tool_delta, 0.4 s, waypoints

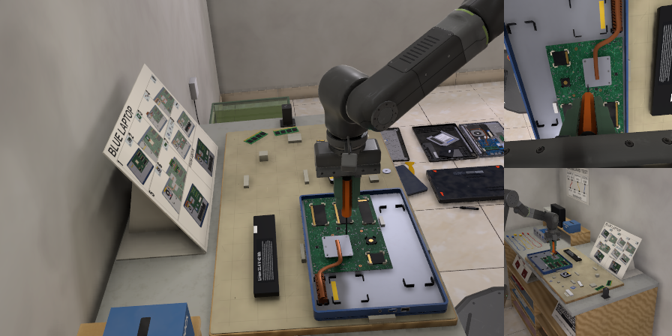R 119 595 760, 0 100 0, -100 0 2, 17. Base. Camera 724, -5 55 83, 100 10 0

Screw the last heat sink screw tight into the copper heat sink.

R500500498500500407483 B500500500
